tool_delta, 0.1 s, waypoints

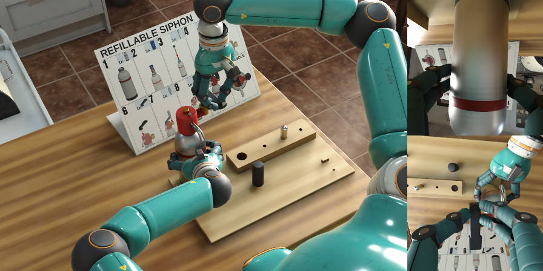R -19 788 897, -1 100 -2, -81 -2 -58, 10, tips 0 -14 145, 12 14 146, -12 13 146. L -83 956 899, -22 44 87, -97 1 -26, 64, tips 0 46 145, 12 -35 146, -12 -36 146. Base. Camera 1916, -4 71 71, 100 6 0

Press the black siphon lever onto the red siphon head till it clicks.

R480535478500500501490t500520491i500485493m500484493 L500500499501499500486t500462490i500530492m500530492 B499500500
